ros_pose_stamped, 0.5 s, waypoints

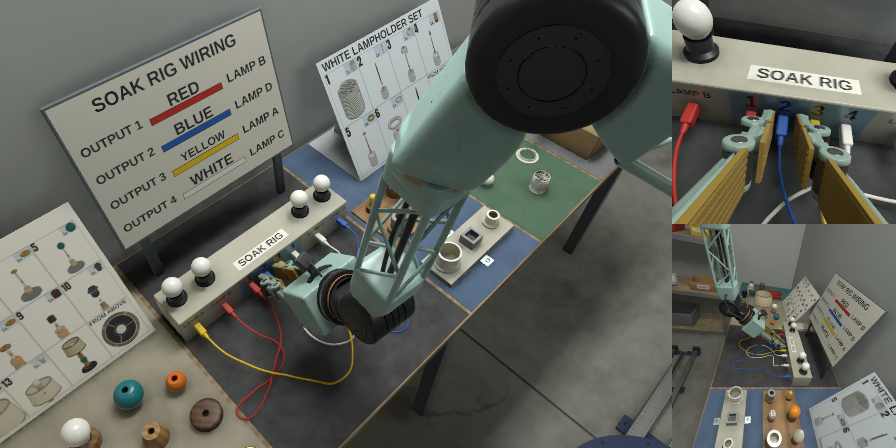R 883 362 52, 78 0 -63, 0 -100 1, 24. Base. Camera 375 679 944, 46 -44 -78, -69 -72 0
pose: {position: {x: 0.8830, y: 0.3624, z: 0.0523}, orientation: {x: 0.902, y: 0.003, z: 0.432, w: 0.002}}
gripper: {position: 0.0238}
base: {forward: 0.0000, left: 0.0000, turn_left: 0.000}

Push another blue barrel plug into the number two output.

pose: {position: {x: 0.8618, y: 0.3620, z: 0.0773}, orientation: {x: 0.902, y: 0.000, z: 0.432, w: -0.001}}
base: {forward: 0.0000, left: -0.0003, turn_left: 0.000}
